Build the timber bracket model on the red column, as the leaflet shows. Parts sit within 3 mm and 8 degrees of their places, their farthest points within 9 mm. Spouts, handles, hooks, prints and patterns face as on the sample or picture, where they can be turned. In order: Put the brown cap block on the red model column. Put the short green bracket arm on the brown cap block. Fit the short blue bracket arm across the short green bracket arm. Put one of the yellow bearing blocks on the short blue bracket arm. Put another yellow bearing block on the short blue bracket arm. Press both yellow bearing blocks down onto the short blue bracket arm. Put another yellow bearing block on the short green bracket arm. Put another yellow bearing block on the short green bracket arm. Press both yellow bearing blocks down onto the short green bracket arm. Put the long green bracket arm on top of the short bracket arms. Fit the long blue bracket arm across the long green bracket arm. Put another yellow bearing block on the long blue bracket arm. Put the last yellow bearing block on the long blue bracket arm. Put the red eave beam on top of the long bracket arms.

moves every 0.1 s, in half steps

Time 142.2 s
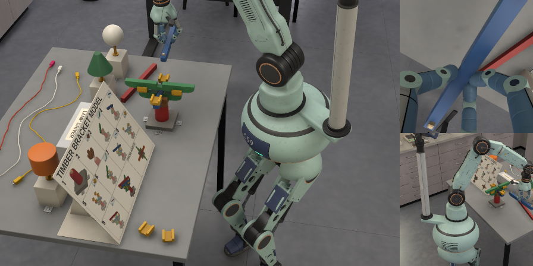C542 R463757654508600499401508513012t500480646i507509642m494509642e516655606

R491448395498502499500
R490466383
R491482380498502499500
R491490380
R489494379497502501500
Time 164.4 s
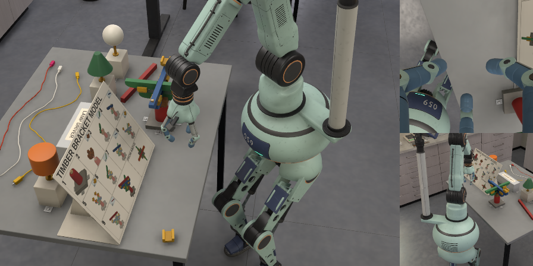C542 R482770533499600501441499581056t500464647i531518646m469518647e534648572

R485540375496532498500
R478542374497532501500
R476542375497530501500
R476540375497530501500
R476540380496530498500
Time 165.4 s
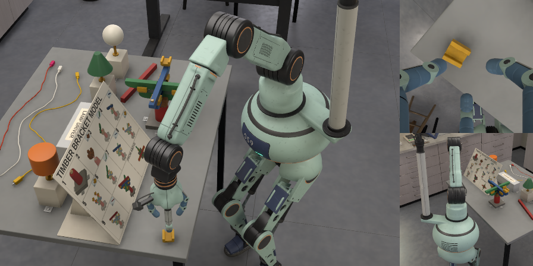C542 R473789472500600500490500600056t500464647i531518646m469518647e513678533

R492512471498508499500
R497506486
hold
hold
hold
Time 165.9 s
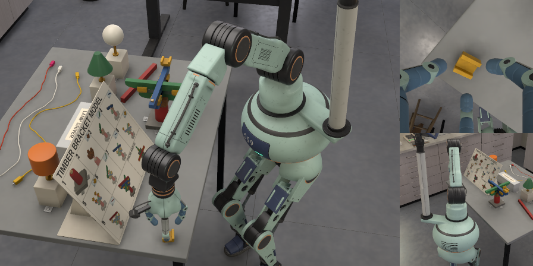C542 R472790468500600500494500600056t500464647i531518646m469518647e512681530

R501514503
R503528503
R504542502502498501500
R504548502
R502542501
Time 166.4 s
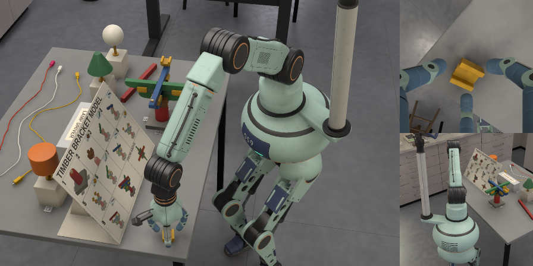C542 R473800469500600501493499600056t500464647i531518646m469518647e511685528

R499526502
R500512500
hold
hold
hold
Rt500512500i490494500m511493499
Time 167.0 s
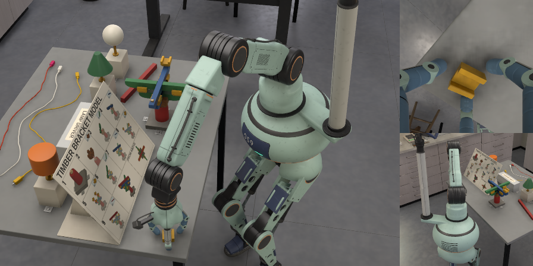C542 R473802469500600500493500600055t500465647i531518646m469518647e510686527

hold
Rt500511500i490494500
Rt500503499i496498499m504498499
Rt500504498i493496497m508496497
Rt500505497i492496496m509496496
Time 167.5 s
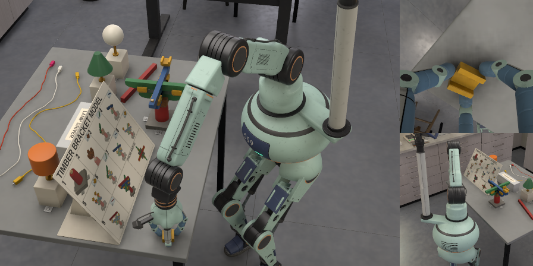C542 R473802469500600500493500600035t500476646i523513646m477512646e510686527

hold
Rt500504498
hold
Ri492497497
hold
R500492500
R500480500
R500470504
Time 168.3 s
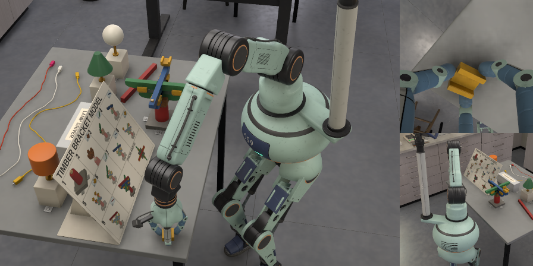C542 R473800469500600501493500600034t500476645i523512646m478512646e510685527

R499462513
R494456534500502500500
R489454563500504500500
R486452587500506500500
R483450603500508500500
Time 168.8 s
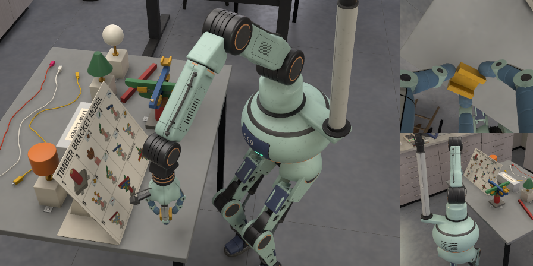C542 R471788481500600500495500600034t500476645i523512646m478512646e512674538

R481448613502508501500
R482448616503508499500
R482448618503508499500
R481450620503508499500
R482450618502508501500
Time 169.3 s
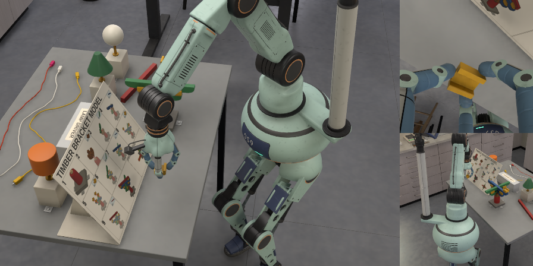C542 R465774513500600500503500600034t500476645i523512646m478512646e518658558

R482450616502508501500
R482450616503508499500
R481450615504508500500
R481452615504508500500
R481452615503508499500
